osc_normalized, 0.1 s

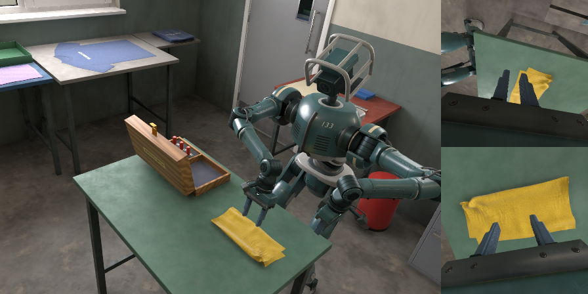R 530 86 88, 26 1 -96, 1 -100 0, 57. L 434 300 151, 0 -21 -98, 100 2 -1, 20. Base. Camera 1329 676 988, -60 -60 -53, -74 66 10

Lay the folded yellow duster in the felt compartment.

[0.000, 0.001, -0.036, 0.000, 0.000, 0.000, -0.03, 0.000, 0.000, 0.000, 0.000, 0.000, 0.000, 0.64, 0.000, 0.000, 0.000]
